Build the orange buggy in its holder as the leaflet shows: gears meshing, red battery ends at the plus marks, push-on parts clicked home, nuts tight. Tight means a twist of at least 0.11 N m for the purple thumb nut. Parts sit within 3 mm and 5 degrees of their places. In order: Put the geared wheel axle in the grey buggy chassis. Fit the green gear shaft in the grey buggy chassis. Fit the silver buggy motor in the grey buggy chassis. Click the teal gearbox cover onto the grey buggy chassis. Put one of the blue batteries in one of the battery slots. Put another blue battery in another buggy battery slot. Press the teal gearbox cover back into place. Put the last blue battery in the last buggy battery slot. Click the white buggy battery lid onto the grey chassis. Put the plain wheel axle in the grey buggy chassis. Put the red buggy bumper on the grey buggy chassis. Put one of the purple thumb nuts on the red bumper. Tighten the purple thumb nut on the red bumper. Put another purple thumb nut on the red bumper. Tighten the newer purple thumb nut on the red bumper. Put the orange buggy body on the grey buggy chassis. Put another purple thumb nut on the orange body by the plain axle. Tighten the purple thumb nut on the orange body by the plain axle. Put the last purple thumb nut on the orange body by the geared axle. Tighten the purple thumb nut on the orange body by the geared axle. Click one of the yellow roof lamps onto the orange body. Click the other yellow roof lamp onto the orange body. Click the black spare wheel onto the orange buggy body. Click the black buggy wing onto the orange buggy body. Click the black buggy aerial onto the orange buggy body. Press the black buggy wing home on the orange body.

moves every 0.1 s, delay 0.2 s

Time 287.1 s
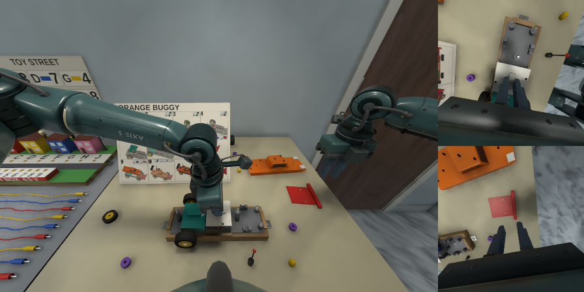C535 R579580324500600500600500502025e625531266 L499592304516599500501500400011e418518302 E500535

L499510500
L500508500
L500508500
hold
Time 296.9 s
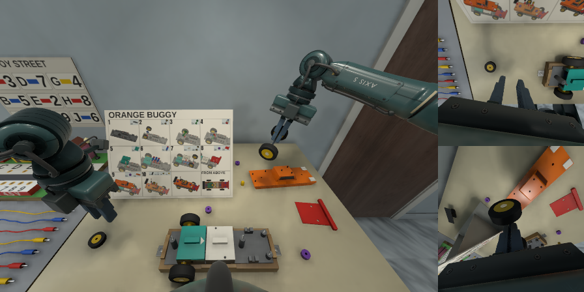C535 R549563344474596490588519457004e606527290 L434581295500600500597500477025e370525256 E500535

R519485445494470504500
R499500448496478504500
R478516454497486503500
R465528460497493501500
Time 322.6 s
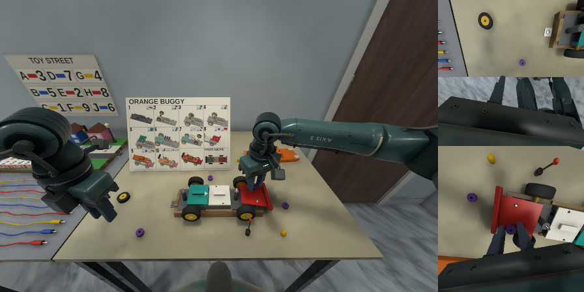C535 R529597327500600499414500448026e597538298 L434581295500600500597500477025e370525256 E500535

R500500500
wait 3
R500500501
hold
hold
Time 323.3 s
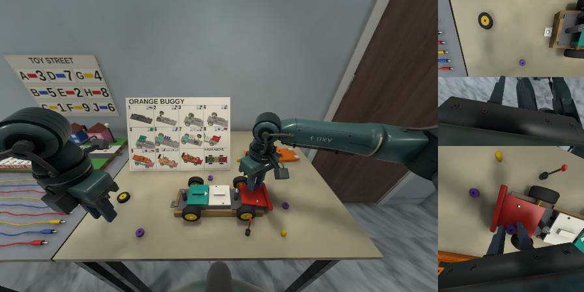C535 R529597327500600499415500448026e597538298 L434581295500600500597500477025e370525256 E500535

hold
R500500500500523500485
R500500500500546500500
R500500500500555500500e500497500
R500500500500556500500
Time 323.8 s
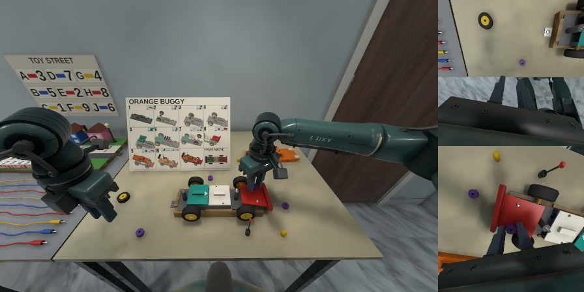C535 R529597327500600499405500468021e597539298 L434581295500600500597500477025e370525256 E500535

R500500500500556500500
R500500500500556500500
R500500500500556500500e499496500
R500500500500556500500
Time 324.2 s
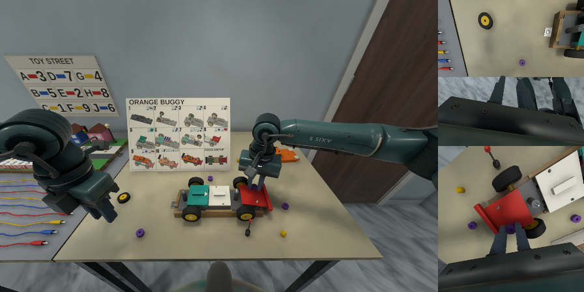C535 R529597327500600499418501557019e597538298 L434581295500600500597500477025e370525256 E500535

R500500500500555500500
R500500500500555500500
R500500500500556500500
R500500500500556500500
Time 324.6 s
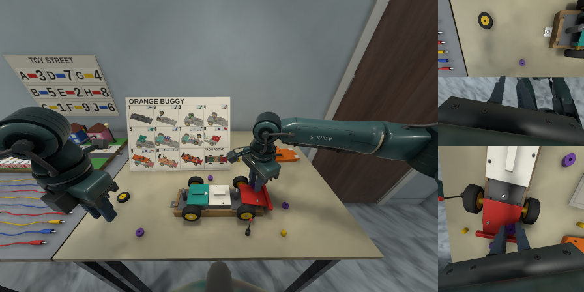C535 R529597327500600499485501599019e597537298 L434581295500600500597500477025e370525256 E500535

R500500500500556500500e499495500
R500500500499556500500
R500500500499556500500
R500500500500556500500
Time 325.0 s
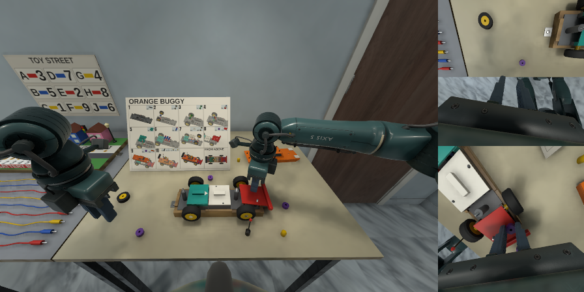C535 R529597327500600499555500584019e597535298 L434581295500600500597500477025e370524256 E500535

R500500500500556500500
R500500500500556500500
R500500500500556500500e500497500
R500500500500555500500
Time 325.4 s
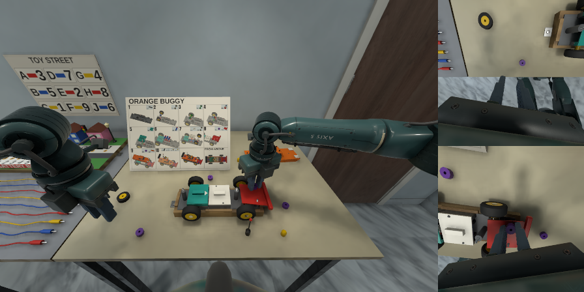C535 R529597327500600499599500516019e597535298 L434580295500600500597500477025e370524256 E500535

R500500500500556500500
R500500500499556500500e499496500
R500500500499556500500
R500500500500555500500
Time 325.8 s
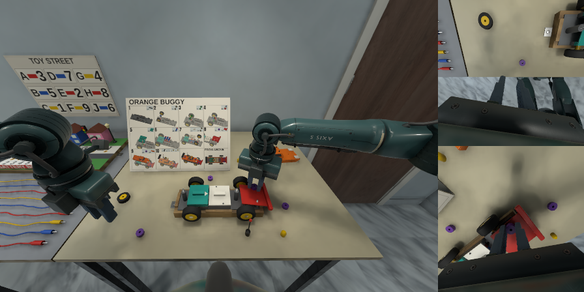C535 R529597327500600499572499431019e597534298 L434581295500600500597500477025e370525256 E500535

R500500500500556500500
R500500500500552500500
R500500500500533500500
R500500500500508500510
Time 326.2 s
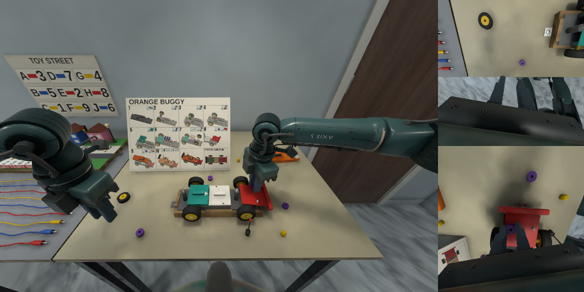C535 R529597327500600499509499400019e597534298 L434581295500600500597500477025e370525256 E500535

R500500500500477500507
R500500500500453500500e500500500
R500500500500442500500
R500500500500440500500
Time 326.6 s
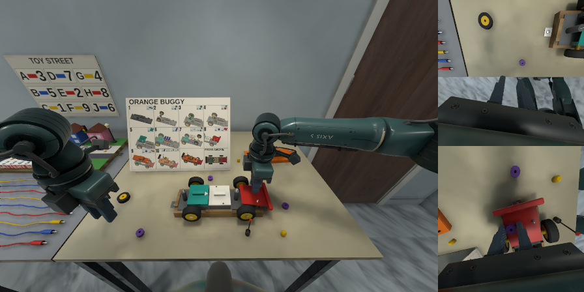C535 R529597327500600499525499403026e597534298 L434581295500600500597500477025e370525256 E500535

R500501500500440500500
R500500500500440500500
R500500500500440500500e500500500
R500500500500440500500
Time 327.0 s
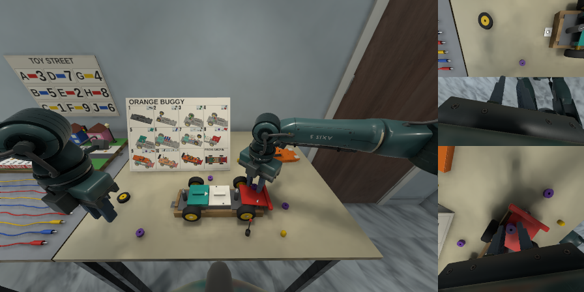C535 R529597327500600499591499458026e597535298 L434581295500600500597500477025e370525256 E500535

R500500500500440500500
R500500500500439500500
R500500500500439501500
R500500500500440501500e502501499
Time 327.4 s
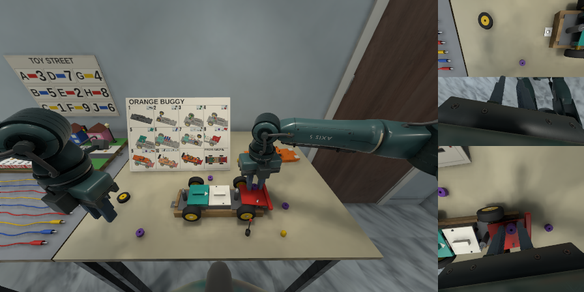C535 R529597327501600499594500534026e597536298 L434581295500600500597500477025e370525256 E500535

R500500500500440500500
R500500500500440500500
R500500500500440500500
R501500500500440500500
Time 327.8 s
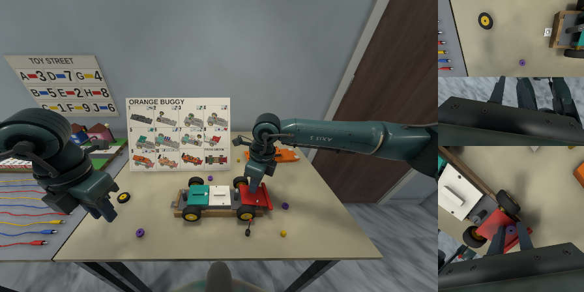C535 R529598327500600499522501598026e597537298 L434581295500600501597500477025e370525256 E500535

R500500500500439500500e500500500
R500500500500439500500
R500500500500440500500
R500500500500440500500
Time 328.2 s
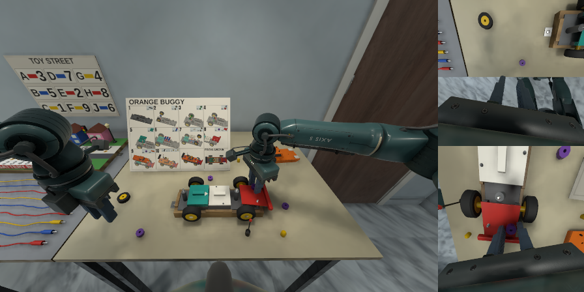C535 R529597327501600499438501578026e597538298 L434581294500600500597500477025e370525256 E500535

R500500500500440500500e500500500
R500500500500440500500
R500500500500440500500
R500500500499440500500
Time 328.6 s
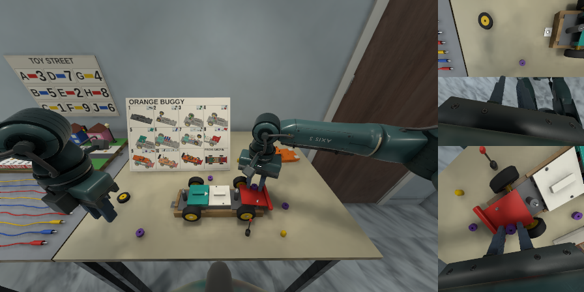C535 R529598327500600500400500501026e597538298 L434581295500600501597500477025e370525256 E500535

R500500500499439500500
R500500500500443500500e500500500
R500500500500464500500
R500500500500487500500
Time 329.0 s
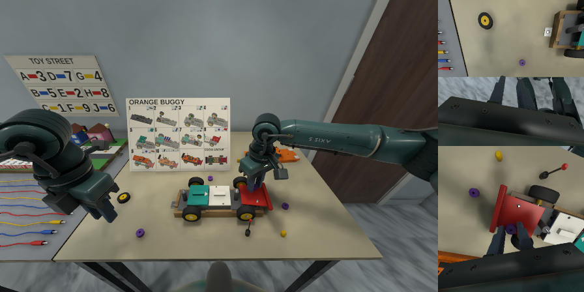C535 R529598327500600499435499424026e597539298 L434581295500600500597500477025e370525256 E500535

hold
hold
R500500500500525500485
R500500500500550500500
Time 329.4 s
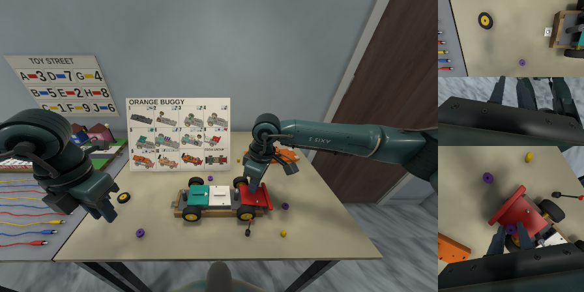C535 R529598327500600499444499417026e597539298 L434581295500600500597500477025e370525256 E500535

R500500500500560500500e499495500
R500500500500560500500
R500500500500560500500
R500500500500561500500
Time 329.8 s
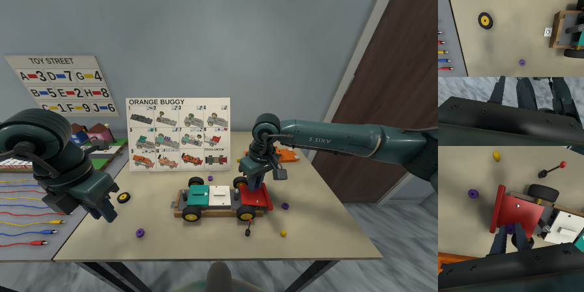C535 R529597327500600499404500471019e597537298 L434581295500600500597500477025e370525256 E500535

R500500500500561500500
R500500500500560500500
R500500500500560499500
R500500500500560499500e500496500
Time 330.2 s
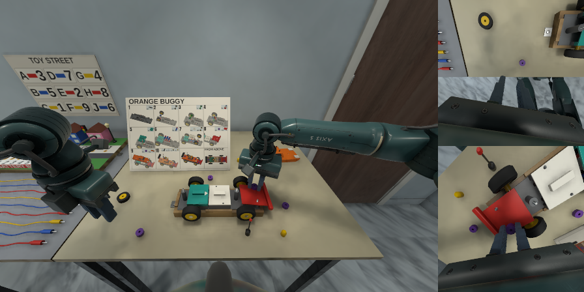C535 R529597327500600499424500565019e597538298 L434581295500600501597500477025e370525256 E500535

R500500500500560500500
R500500500500561500500
R500500500500561500500
R500500500500561500500e499495500
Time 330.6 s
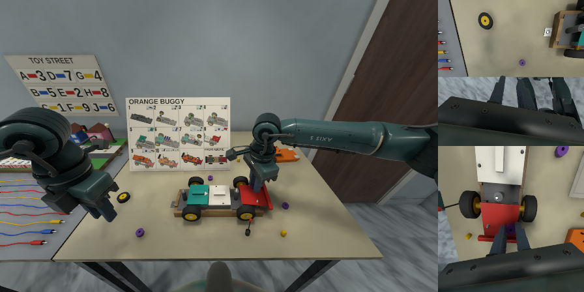C535 R529597327500600499503501600019e597537298 L434581295500600500597500477025e370525256 E500535

R500500500500560500500
R500500500500560500500
R500500500500560500500
R500500500500560500500
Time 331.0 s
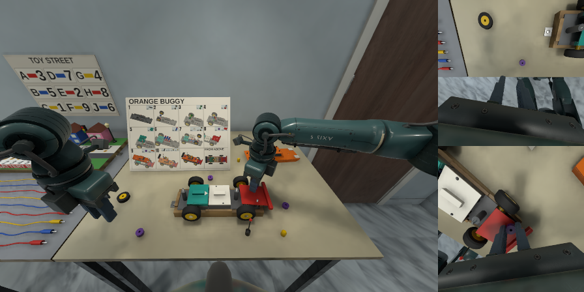C535 R529597327500600499580500560019e597535298 L434581295500600500597500477025e370524256 E500535

R500500500500561500500
R500500500500561500500e499495500
R500500500500560500500
R500500500500560500500
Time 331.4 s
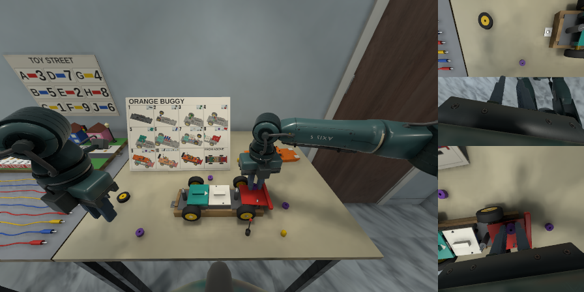C535 R529597327500600499599500487019e597535298 L434581295500600500597500477025e370524256 E500535

R500500500500560500500
R500500500500560500500
R500500500500561500500
R500500500500557500500e499495500
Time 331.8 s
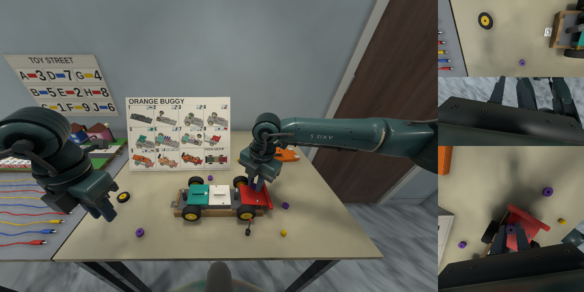C535 R529597327500600499543499410019e597534298 L434581295500600500597500477025e370524256 E500535

R500500500500536500500
R500500500500509500510
R500500500500477500507
R500500500500453500500
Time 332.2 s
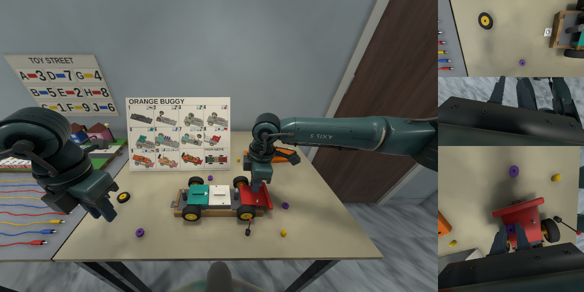C535 R529597327500600499490499401019e597533298 L434581295500600501597500477025e370525256 E500535

R500500500500442500500
R500500500500440500500
R500500500500440500500
R501500500500440500500e500500500
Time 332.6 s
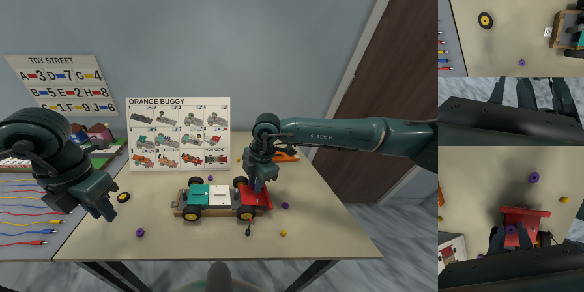C535 R529597327500600499555499416026e597535298 L434581295500600500597500477025e370525256 E500535

R501500500500439500500
R500500500500440500500
R500500500500440500500
R500500500500440500500
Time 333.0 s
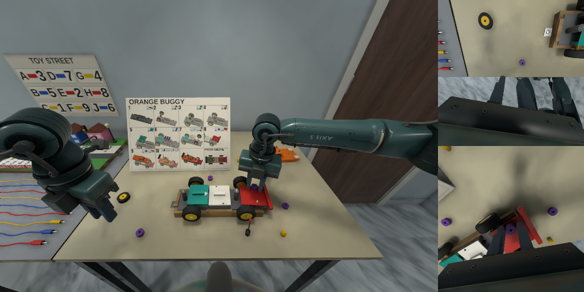C535 R529598327501600499600499490026e597536298 L434581295500600501597500477025e370525256 E500535

R500500500500440501500e499499500
R500500500500439501500
R500500500500439500500
R500500500500440500500
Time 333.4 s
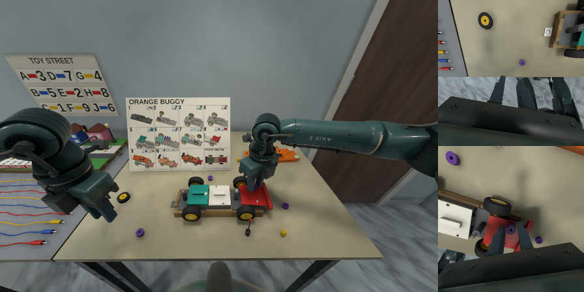C535 R529597327500600499571500571026e597536298 L434581294500600500597500477025e370525256 E500535

R499500500500440500500
R500500500500440500500
R500500500500440500500e500499500
R500500500500440500500
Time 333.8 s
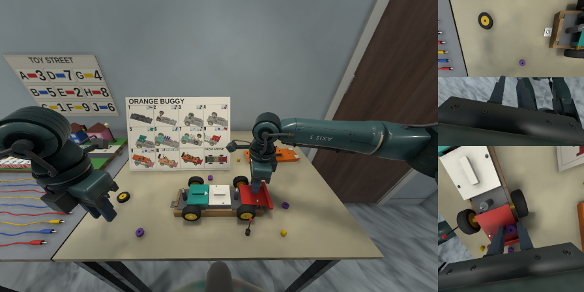C535 R529597327500600499489501599026e597537298 L434580295500600500597500477025e370524256 E500535

R500500500500440500500
R500500500500439500500
R500500501500439500500
R500500500500440500500
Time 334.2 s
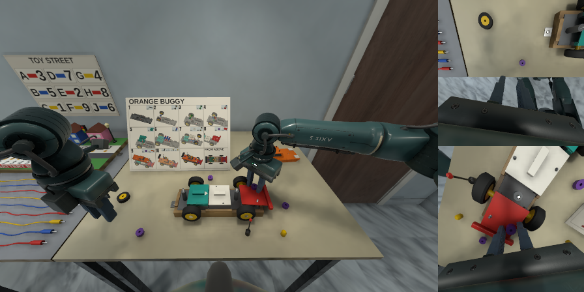C535 R529597327500600499410501544026e597538298 L434581295500600500597500477025e370524256 E500535

R500500500500440500500e500500500
R500500500500440500500
R500500500500440500500
R500500500500444500500
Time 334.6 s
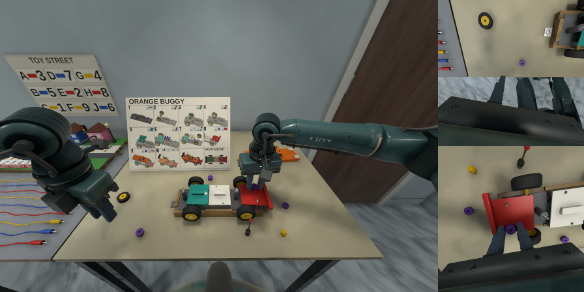C535 R529597328500600500409500458026e597539298 L434581295500600501597500477025e370525256 E500535

R500500500500464500500
hold
hold
hold
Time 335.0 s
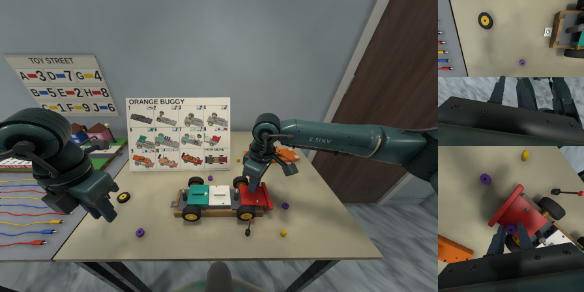C535 R529598327500600499444500417026e597539298 L434581295500600500597500477025e370525256 E500535

R500500500500525500485e500497500
R500500500500549500500
R500500500500559500500
R500500500500560500500e499496500
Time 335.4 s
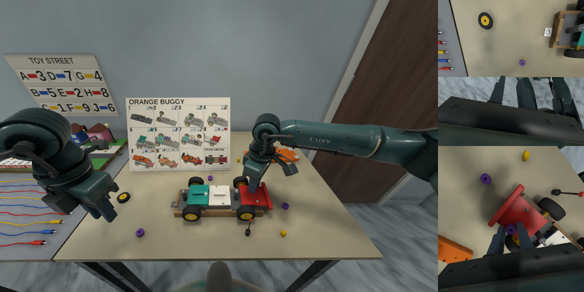C535 R529598327500600499426500433020e597539298 L434581295500600500597500477025e370525256 E500535

R500500500500561500500
R500500500500561500500
R500500500500560500500
R500500500500560500500
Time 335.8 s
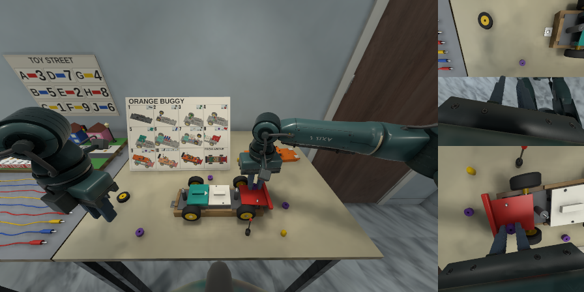C535 R529597327500600499404500527019e597537298 L434580295500600500597500477025e370524256 E500535

R500500500500560500500
R500500500500560500500e500497500
R500500500500560500500
R500500500500560500500
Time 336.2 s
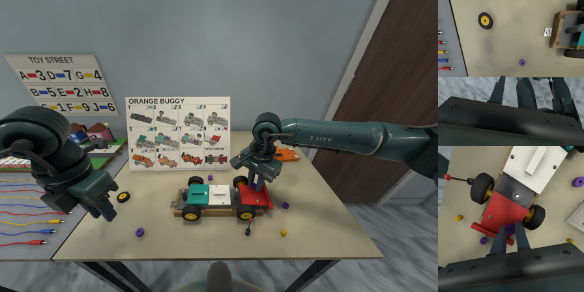C535 R529597327500600499450501586019e597537298 L434580295500600500597500477025e370524256 E500535

R500500500500560500500
R500500500500561500500e499495500
R500500500500561500500
R500500500500560500500
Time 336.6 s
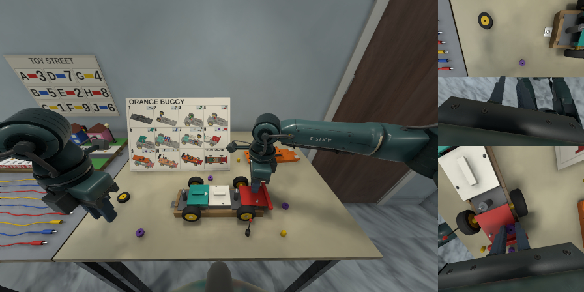C535 R529598327500600499546500589019e597536298 L434581294500600500597500477025e370525256 E500535

R500500500500560500500
R500500500500560500500
R500500500500560500500
R500500500500560500500e499495500
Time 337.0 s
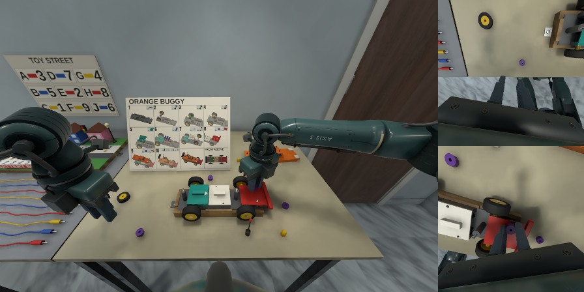C535 R529597327500600499598500520019e597536298 L434581295500600500597500477025e370525256 E500535

R500500500500561500500
R500500500500561500500
R500500500500560500500
R500500500500560500500
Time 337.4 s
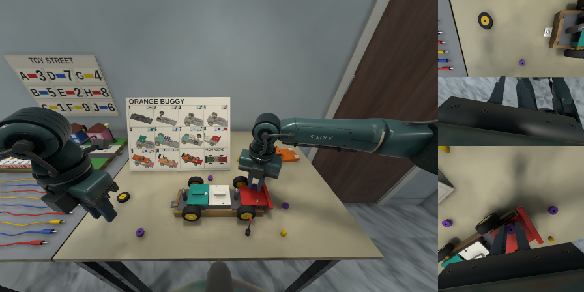C535 R529597327500600499577499436019e597534298 L434581295500600500597500477025e370525256 E500535

R500500500500560500500
R500500500500556500500e499495500
R500500500500536500500
R500500500500510500510
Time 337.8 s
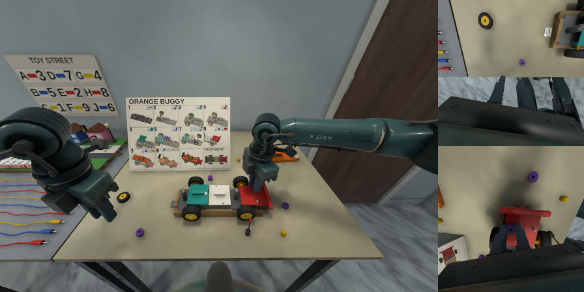C535 R529598327500600499502499400019e597534298 L434581295500600501597500477025e370525256 E500535

R500500500500478500507
R500500500500453500500
R500500500500441500500
R501500500500440500500
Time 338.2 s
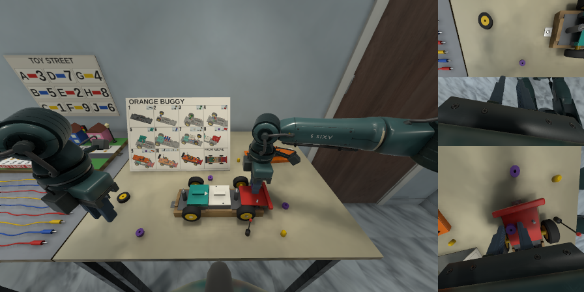C535 R529598327500600499514499401026e597534298 L434581295500600500597500477025e370525256 E500535

R501500500500440500500
R500500500500440500500e500500500
R500500500500439500500
R500500500500439500500
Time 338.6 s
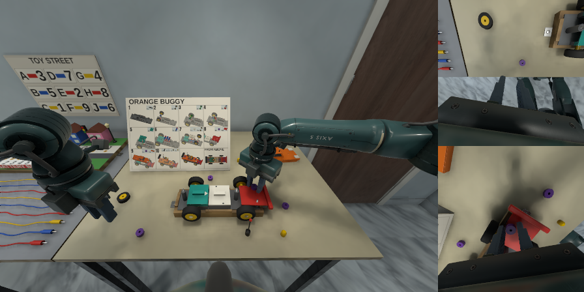C535 R529598327500600499591499458026e597535298 L434581295500600500597500477025e370525256 E500535

R500500500500440500500
R500500500500440501500
R500500500500439501500e500501500
R500500500500440500500
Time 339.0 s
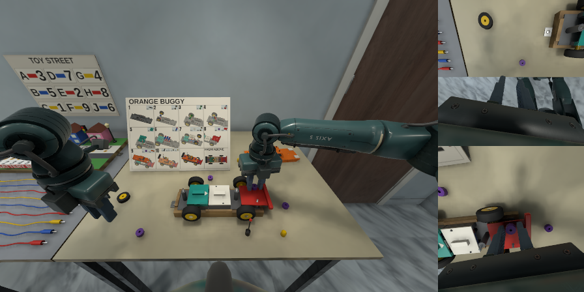C535 R529597327501600499594500534026e597536298 L434581295500600500597500477025e370525256 E500535

R500500500500440500500
R500500500500440500500
R500500500500440500500e500500500
R500500500500439500500
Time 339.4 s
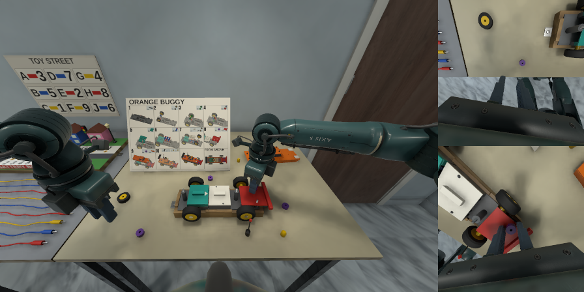C535 R529598327500600499532501595026e597538298 L434581295500600500597500477025e370525256 E500535

R500500500500439500500
R500500500500440500500
R500500500500440501500
R500500500500440501500e499498500
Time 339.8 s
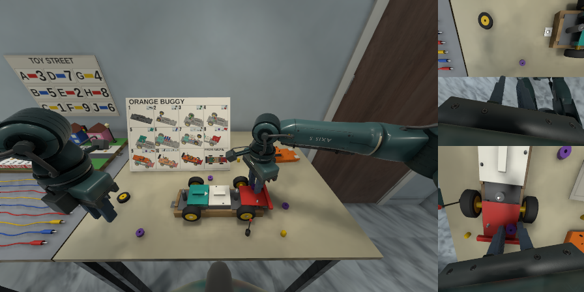C535 R529598327501600499446501584026e597538298 L434581295500600500597500477025e370525256 E500535

R500500500500440500500
R499500500500440500500
R500500500500440500500
R500500500500439500500
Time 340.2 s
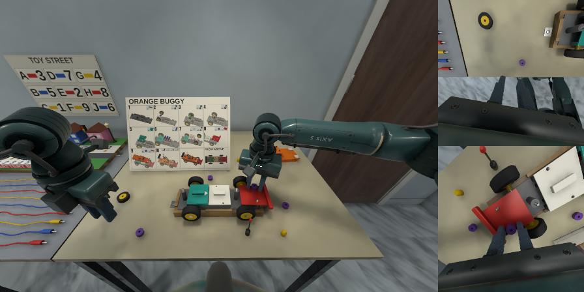C535 R529597327500600499400500501026e597538298 L434581295500600500597500477025e370524256 E500535

R500500500500439500500
R500500500500444500500e500498500
R500500500500465500500
R500500500500487500500
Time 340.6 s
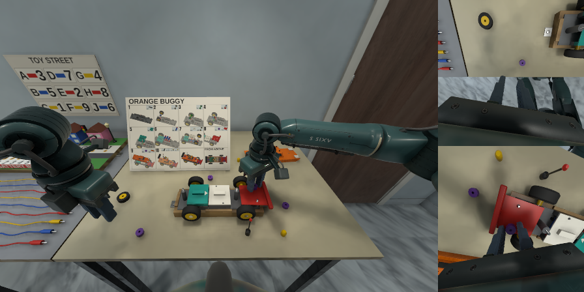C535 R529597327500600499428499430026e597538298 L434581295500600501597500477025e370524256 E500535

R500501500500498500500
hold
R500500500500504500485
R500500500500523500500
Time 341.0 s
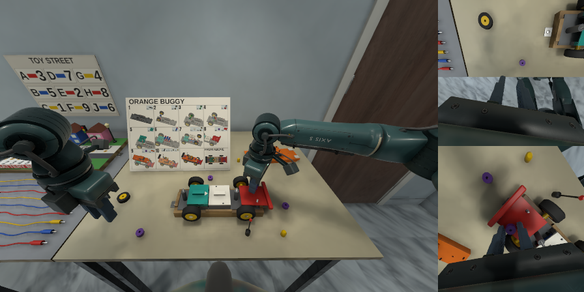C535 R529598327500600499444499417026e597538298 L434581295500600500597500477025e370525256 E500535

R500500500500544500500
R500500500500554500500
R500500500500556500500
R500500500500556499500
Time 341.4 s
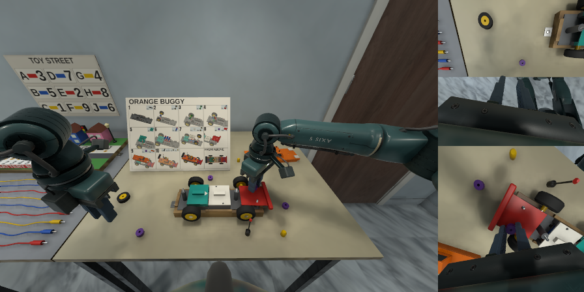C535 R529598327500600499415500448020e597539298 L434581295500600500597500477025e370525256 E500535

R500500500500556499500e500496500
R500500500500556500500
R500500500500555500500
R500500500500556500500
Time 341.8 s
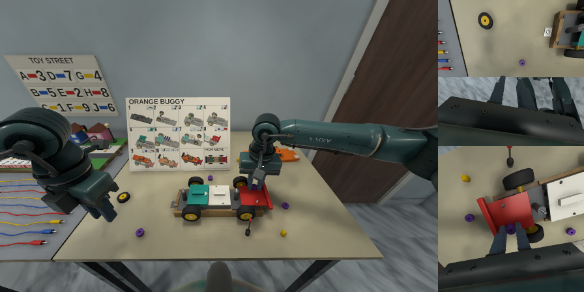C535 R529598327500600499404501528020e597538298 L434581295500600500597500477025e370525256 E500535

R500500500500556500500
R500500500500556500500e499495500
R500500500500556500500
R500500500500556500500
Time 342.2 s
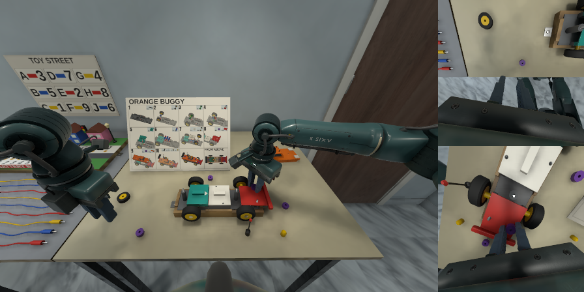C535 R529597327500600499464501593020e597537298 L434581295500600500597500477025e370525256 E500535

R500500500500556500500
R500500500500556500500
R500500500500556500500
R500500500500556500500
